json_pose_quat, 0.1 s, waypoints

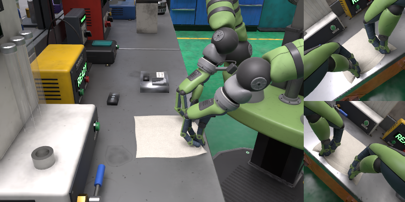R 512 -130 21, -1 8 -100, 88 -48 -5, 0, tips 15 33 146, 23 41 144, 6 44 144. L 588 -42 16, -9 0 -100, -59 81 5, 0, tips 15 -36 146, 24 -47 145, 6 -48 144. Camera 1117 272 503, -62 -59 -51, -70 72 2
{"right": {"position": [0.512, -0.130, 0.021], "rotation": [0.039, -0.859, -0.509, -0.016], "gripper": 0.000, "thumb": [0.015, 0.033, 0.146], "index": [0.023, 0.041, 0.144], "middle": [0.006, 0.044, 0.144]}, "left": {"position": [0.588, -0.042, 0.016], "rotation": [0.042, 0.312, -0.949, -0.014], "gripper": 0.000, "thumb": [0.015, -0.036, 0.146], "index": [0.024, -0.047, 0.145], "middle": [0.006, -0.048, 0.144]}}

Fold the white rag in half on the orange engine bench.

{"right": {"thumb": [0.016, 0.047, 0.145], "index": [0.020, 0.034, 0.141], "middle": [0.006, 0.039, 0.142]}, "left": {"position": [0.587, -0.042, 0.014], "rotation": [0.042, 0.319, -0.947, -0.017], "thumb": [0.014, -0.036, 0.146], "index": [0.023, -0.047, 0.143], "middle": [0.006, -0.043, 0.144]}}
